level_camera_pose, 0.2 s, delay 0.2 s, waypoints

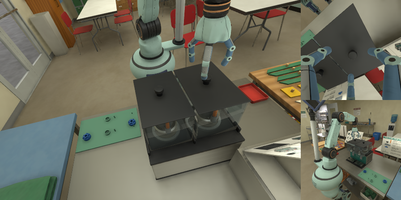R 144 282 414, -1 100 0, 61 1 -80, 99, tips 0 -62 146, 48 28 147, -48 28 147. Base. Camera 1418, -10 70 70, 99 15 0
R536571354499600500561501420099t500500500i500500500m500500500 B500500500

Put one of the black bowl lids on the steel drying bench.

R537573352500600499541499409067t500514500i484491500m516490500
